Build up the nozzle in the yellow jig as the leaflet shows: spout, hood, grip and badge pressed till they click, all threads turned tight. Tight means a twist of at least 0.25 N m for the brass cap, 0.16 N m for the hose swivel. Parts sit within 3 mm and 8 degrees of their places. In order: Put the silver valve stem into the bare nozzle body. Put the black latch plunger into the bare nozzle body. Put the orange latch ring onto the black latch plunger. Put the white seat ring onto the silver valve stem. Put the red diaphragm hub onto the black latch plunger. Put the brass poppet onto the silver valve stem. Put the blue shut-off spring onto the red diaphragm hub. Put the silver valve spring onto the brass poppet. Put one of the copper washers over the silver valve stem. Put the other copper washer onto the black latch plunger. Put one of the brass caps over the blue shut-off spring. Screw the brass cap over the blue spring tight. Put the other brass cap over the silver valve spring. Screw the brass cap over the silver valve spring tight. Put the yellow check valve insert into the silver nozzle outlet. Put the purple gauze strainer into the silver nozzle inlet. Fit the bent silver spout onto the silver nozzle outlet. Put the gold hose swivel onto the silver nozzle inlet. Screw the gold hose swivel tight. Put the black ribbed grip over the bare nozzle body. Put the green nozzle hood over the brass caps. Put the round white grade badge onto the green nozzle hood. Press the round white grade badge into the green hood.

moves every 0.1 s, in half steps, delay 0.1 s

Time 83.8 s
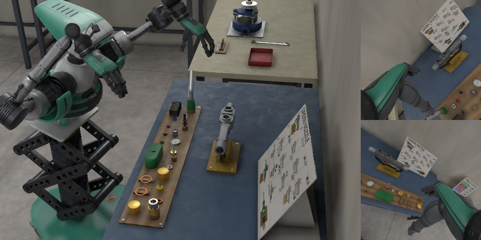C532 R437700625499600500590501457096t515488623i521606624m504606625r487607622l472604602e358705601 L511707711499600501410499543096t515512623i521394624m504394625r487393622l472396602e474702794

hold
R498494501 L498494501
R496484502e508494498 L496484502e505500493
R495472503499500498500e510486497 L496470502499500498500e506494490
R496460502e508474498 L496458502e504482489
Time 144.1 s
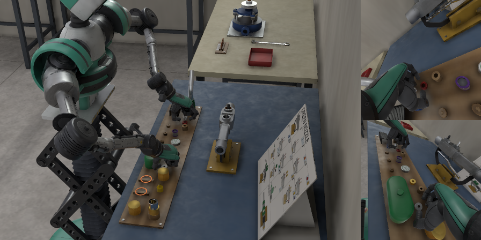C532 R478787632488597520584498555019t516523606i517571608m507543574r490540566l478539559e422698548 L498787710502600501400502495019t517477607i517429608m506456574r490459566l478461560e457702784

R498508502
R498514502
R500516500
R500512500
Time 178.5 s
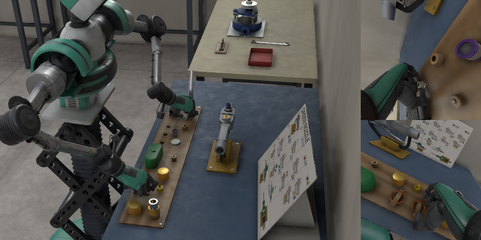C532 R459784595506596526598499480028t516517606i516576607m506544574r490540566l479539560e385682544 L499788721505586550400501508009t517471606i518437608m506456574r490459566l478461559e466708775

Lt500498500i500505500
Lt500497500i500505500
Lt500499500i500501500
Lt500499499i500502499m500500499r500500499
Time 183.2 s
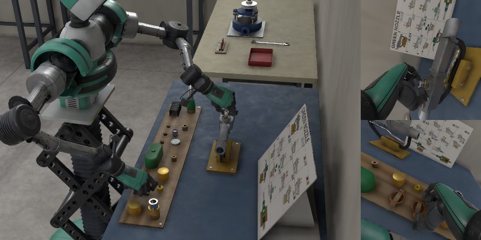C532 R459784595506596526598499480028t516517606i516576607m506544574r490540566l479539560e385682544 L539750661530586541418501557004t518467606i518441608m506455564r490458558l479459552e491701739

hold
L498500500
hold
hold
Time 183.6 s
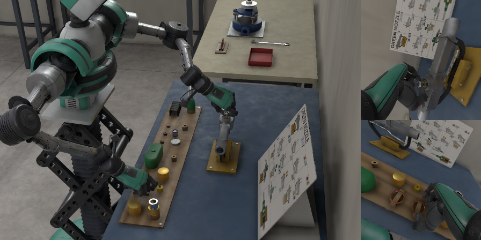C532 R459784595506596526598499480028t516517606i516576607m506544574r490540566l479539560e385682544 L539750660530586541418501557004t518467606i518441608m506455564r490458558l479459552e491701739

Lt500499499i501506497
R498502500
R498506502
R498512502
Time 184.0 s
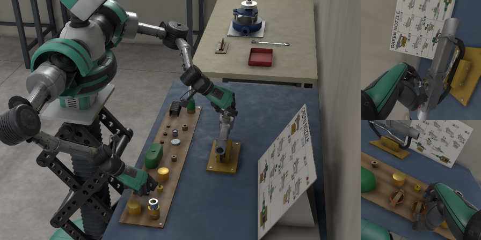C532 R459784595506596526598499480028t516517606i516576607m506544574r490540566l479539560e385682544 L539750661530586541418501557005t518468606i518441608m506455564r490458558l479459552e491701739

R498516500
R500514500
R500512500
R500510500
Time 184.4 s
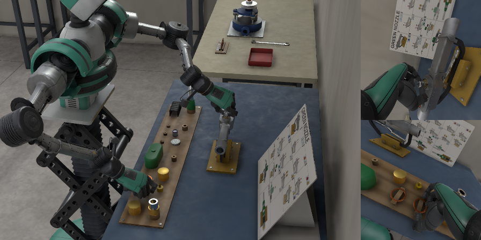C532 R458787595506596526598499480028t516518606i516576607m506544574r490540566l479539560e387684543 L539750661530586541418501557005t518468606i518441608m506455564r490458558l479459552e491701739

R502506500
R502504500
R502502500
hold
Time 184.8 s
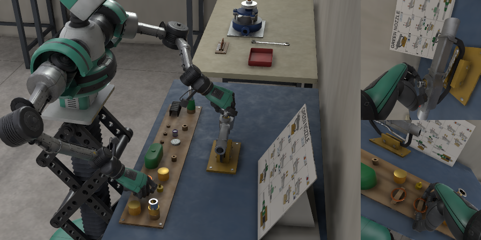C532 R458787595505596526598500480027t516518606i516576607m506544574r490540566l479539560e387684543 L539750661530586541418501557005t518468606i518441608m506455564r490458558l479459552e491701739

hold
Rt500500501
Rt501504500i501495500 Lt500499500i501504498m500500501
R502502500 Lm500501502r500500501l500500501
Rt501505500 Lm500501503r500500502l500501502
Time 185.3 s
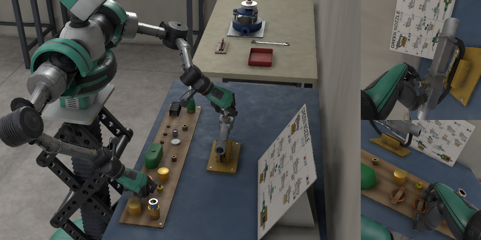C532 R458787595506596526598500480025t516519606i517574607m506544574r490540566l479539560e387684543 L539750661530586541418501557005t518468607i518441608m506455564r490458558l479459552e491701739

Ri500495500
Rt499500500i500499500 Lm500500502
Rt499502500i500496499m500500497r500501498l500500498
Rr500500497
Rt500504499m500500497l501500497
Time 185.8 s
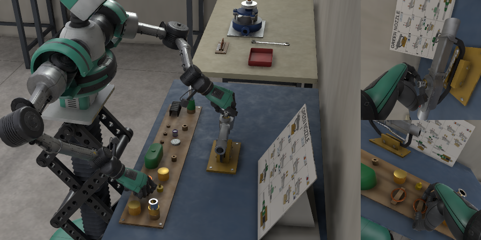C532 R458787595506596526598499480023t517520606i517572608m506544574r490540566l479539559e387684543 L539750661530586541418501557005t518468607i518441608m506456568r490458560l479460554e491701739

Ri501496498m500500497r500500497
Rm500500497r500500497l501501497
Rm500500497 Li500503498r500501501l500500501
R502492502m500500497r500500497l500500498 Lt500500499i500502499
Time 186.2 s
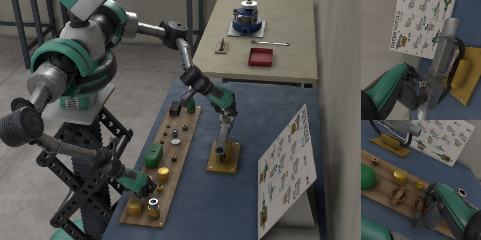C532 R458787595506596526598500480023t517520606i517572608m506544570r490540562l479539556e387684543 L539750661530586541418501557005t518468607i518441608m506456568r490458560l479460554e491701739

R507476503500496500500m500500497l500500498 Lt500501500i501500500r500500499l500500499
R519462514500490500500t499502499m500500497r500501498 Li500499500r500499499l500500499
R535452529500486500500t499501499i500497499m500500499l500501499 Lt500502500i500498500
R555446546500484498500m500500501r499501500l500501500 Lt500502500i499498500
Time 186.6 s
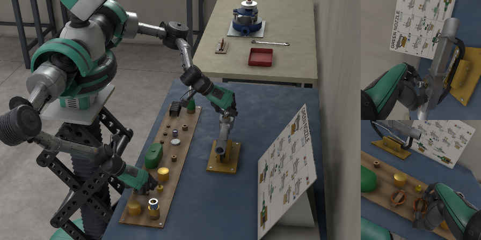C532 R461782597505597526599500484023t517520606i517572607m506544566r491541559l479540553e386682543 L539750660530586541418501557006t518469607i519439608m506456568r490458559l478460554e491701739

R572442558500484498500r499501501l500501501 Lt500504500i500497500
R582440567500484500500m500500502 L502490500t499507500i499491500m500500503r500500502l500500502
R584440568502484500500 L500470500t499505500m500500504l501501503
R584442570502486500500 L494456511496500501500m500500505l501502503e504476518
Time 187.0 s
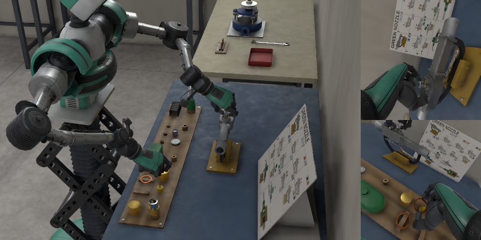C532 R473772607503597526600499494023t517520606i517572607m506544567r490541559l479541554e395685542 L539750661530586541418501557012t518473607i518436608m506456568r490458560l478460554e491701739

R584444570500488500500 L485454528493502506500r500500502l501501503
R587444572500488500500e610504518 L473456555490506510500m500500502
R589446573500488500500 L458454582484508514500m500500501r499500502l500499502
R589448573500488498500 L446454603481510516500m500500501r499500502
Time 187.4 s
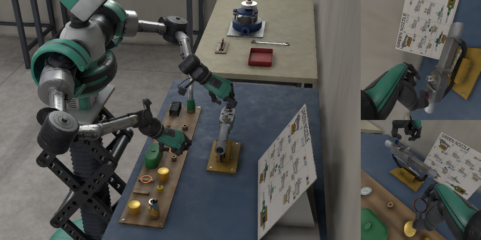C532 R491760622500596527600499504023t517520606i517572607m506544568r490542560l479541554e415689544 L536741666527589537419500559018t517476607i517430608m506456573r490458563l479461558e490696747

R587450574500488498500 L440456613481510518500l500500501
R584452570500488500500 L438456613480510521500r500501501l500500501
R583458566500488500500 L436458614478512521500
R579462563502488498500i501496499e579484553 L437462609478512521500
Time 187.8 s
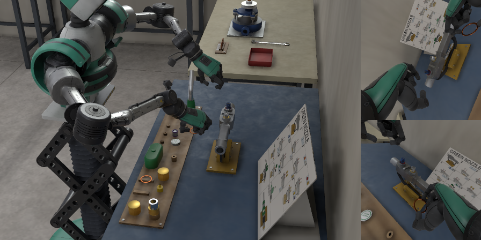C532 R509750636497597526599499513023t517520606i517572607m506544568r490542560l479541554e437687552 L524732687518596522423500564018t517476607i517430608m506456574r490458565l479461559e475690775

R572468558502490498500t500502500e568482553 L440466603480510521500r500501501
R566472551500490498500i501495499m500500499r500500499 L447468589481510518500
R561478546500490500500t500503499m500500498l500500499 L456472575483508516500
R554486542502490500500t499504499i500495499r500501498 L467478556488506513500
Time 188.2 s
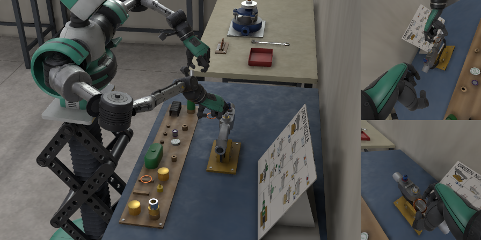C532 R525744649495597526598499522023t517520607i517572608m506544568r490542560l479541554e452684563 L512725707506600507429500570018t517476607i517430608m506456574r490459565l478461560e446678793

R549492537502492498500m500500498l500500498 L478484539491504508500
R541502528500492498500 L487490523
R531510522500492498500t500502499i501496499l501500500 L496496511498500502500
R519516512500494500500m500500501r500499501l501500501
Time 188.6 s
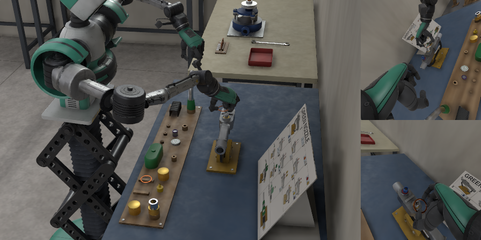C532 R535742657494596526596499528023t516520607i517572608m506544565r490542558l478541552e460684573 L506721716501600500431501572018t517476607i517430608m506456574r490460566l478461560e432672796

R508518507500496500500m500500502r500499502l501500502 L500500500
R502514502
Rm500500502
hold
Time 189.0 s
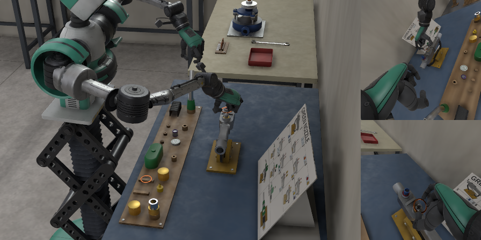C532 R538746658493596525595499532023t516520607i517572608m506544567r490542560l479541554e461687576 L506721716500600500431500572018t517476607i517430608m506456574r490460566l478461560e432672796

hold
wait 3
R498500500
R498504500500500502500
R498508500501500504500
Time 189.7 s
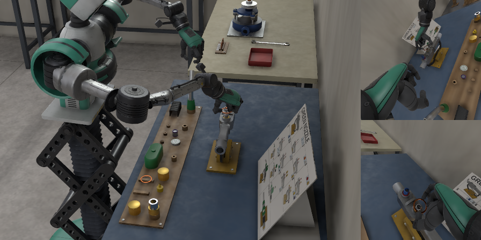C532 R537746659493596525595499531023t516520607i517572608m506544568r490542560l479541554e461687576 L506721716500600500431500572018t517476607i517430608m506456574r490460566l478461560e432672796

R498510500
R500510500
R500510500
R500510498
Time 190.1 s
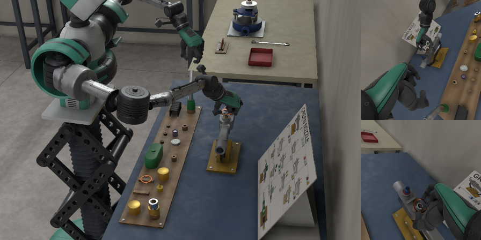C532 R537748659491596526595500531023t516520607i517572608m506544568r490542560l479541554e461687576 L506721716500600500431500572018t517476607i517430608m506456574r490460566l478461560e432672796

R498512498
R500512500
R500512500
R500510500
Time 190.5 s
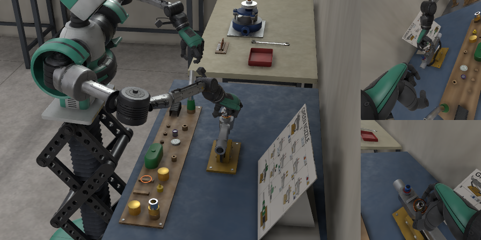C532 R537750659491596526595500531023t516520607i517572608m506544568r490542560l479541554e461689576 L506721716500600500431500572018t517476607i517430608m506456574r490460566l478461560e432672796

R500510500
R500510500e502498502
R500510500
R500506500
